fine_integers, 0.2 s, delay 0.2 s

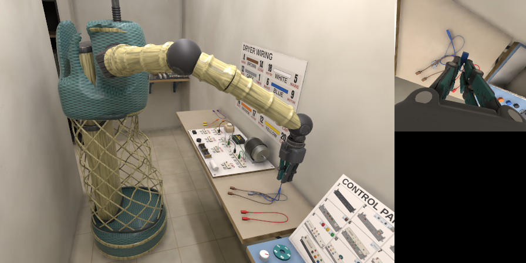R 834 -612 988, -5 -1 -100, 40 -92 -1, 12. Base. Camera 442 -1426 1589, 3 89 -45, 100 -2 3
83425,-61215,98751,30711,6471,-780,1153,0,0,0

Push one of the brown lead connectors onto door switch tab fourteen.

84041,-63567,94716,31309,-3661,-1588,965,-1,1,3
